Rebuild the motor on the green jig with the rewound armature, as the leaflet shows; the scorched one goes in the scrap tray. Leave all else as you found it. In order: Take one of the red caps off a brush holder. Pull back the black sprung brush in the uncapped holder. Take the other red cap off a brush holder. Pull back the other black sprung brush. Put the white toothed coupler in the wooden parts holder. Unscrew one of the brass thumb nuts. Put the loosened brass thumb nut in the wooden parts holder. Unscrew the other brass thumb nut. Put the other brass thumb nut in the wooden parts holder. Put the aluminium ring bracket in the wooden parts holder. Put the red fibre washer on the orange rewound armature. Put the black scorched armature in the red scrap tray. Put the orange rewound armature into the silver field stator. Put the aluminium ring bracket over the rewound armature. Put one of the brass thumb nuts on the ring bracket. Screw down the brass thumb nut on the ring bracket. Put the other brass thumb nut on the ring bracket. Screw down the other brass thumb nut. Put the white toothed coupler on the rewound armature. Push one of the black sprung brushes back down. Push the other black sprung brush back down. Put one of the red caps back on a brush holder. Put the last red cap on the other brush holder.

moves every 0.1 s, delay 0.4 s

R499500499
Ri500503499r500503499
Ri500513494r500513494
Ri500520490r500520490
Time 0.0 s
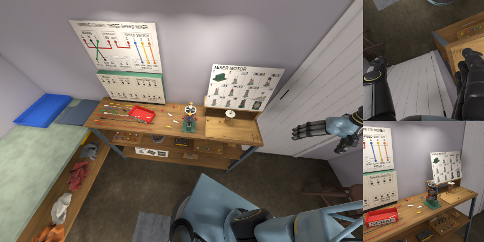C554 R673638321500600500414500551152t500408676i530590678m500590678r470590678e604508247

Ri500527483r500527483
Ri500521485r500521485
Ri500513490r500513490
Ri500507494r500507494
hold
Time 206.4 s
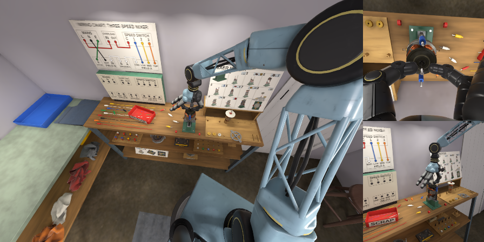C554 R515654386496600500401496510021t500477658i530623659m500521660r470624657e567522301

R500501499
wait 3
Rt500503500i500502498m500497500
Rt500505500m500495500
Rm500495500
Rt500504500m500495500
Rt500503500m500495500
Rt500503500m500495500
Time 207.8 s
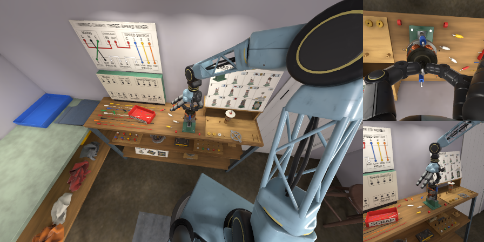C554 R515654386496600500401496510008t500482658i530622659m500513660r470624657e567522301

Rt500511494i500494505m500485490r500493506
Ri500492506r500492506
Rt500511495i500492506m500485491r500492506
Ri500494504r500492506
Ri500498501m500484491r500492505
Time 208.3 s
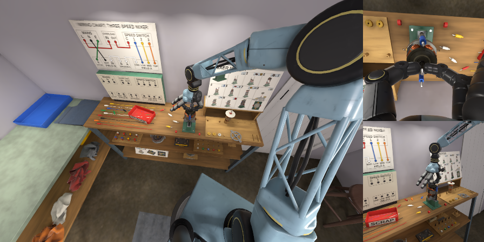C554 R515654386496600500401496510004t500483657i530621660m500510660r470622659e567522301

Rr500492505
Ri500503498r500492505
R500498498m500484490r500492505
R499495498
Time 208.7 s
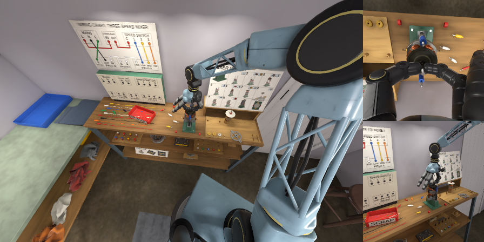C554 R515654386496600500401496510002t500485657i530608670m500510660r470613667e567522301

R499490499
R500485499
R500481499500500501500
R500479499
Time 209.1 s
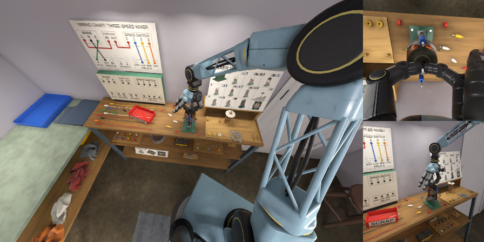C554 R515654386496600500401496510002t500485657i530604673m500510660r470603673e567522301

R499477499
R499472499
R499467499
R500464499500500501500
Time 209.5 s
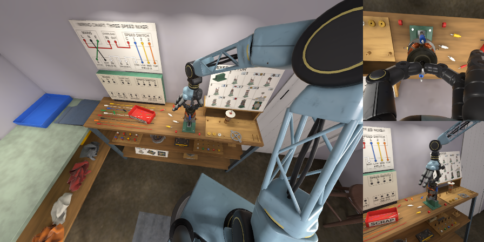C554 R515648386495600500401495510002t500485657i530605672m500510660r470599675e568520298

R500466499
R500472499
R499481499
R499491499
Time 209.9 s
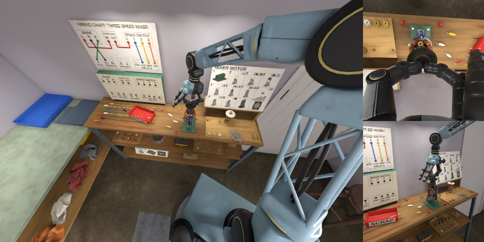C554 R515639386495600501401495510002t500485657i530605672m500510660r470599675e568517293

hold
hold
hold
R500499499
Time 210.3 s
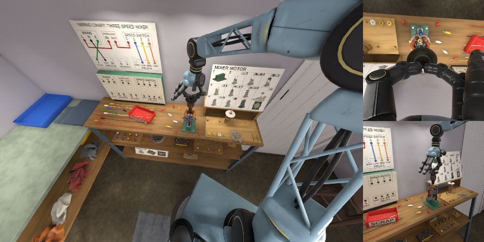C554 R515625386494600501401494510002t500485657i530605672m500510660r470599675e568514288

R495499499
R485499500501498501500
R473499502502496501500
R462499503504495500500
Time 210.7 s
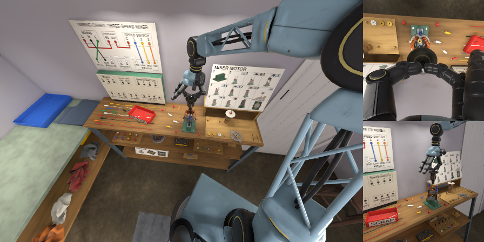C554 R515625386494600500401494510002t500485657i530605672m500510660r470599675e568514288

R454500504504495500500
R449502505504495501500
R449505507504493501500
R449508508505492502500
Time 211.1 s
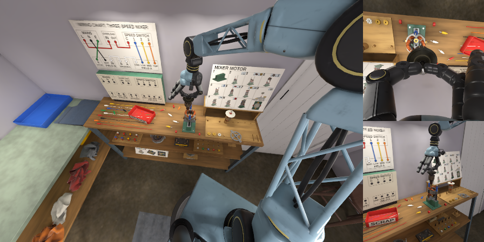C554 R509625387493600501401493508002t500485657i530605672m500510660r470599675e566515290

R450511509507489502500
R452514510509487502500
R453516511510486503500
R453518511509486503500
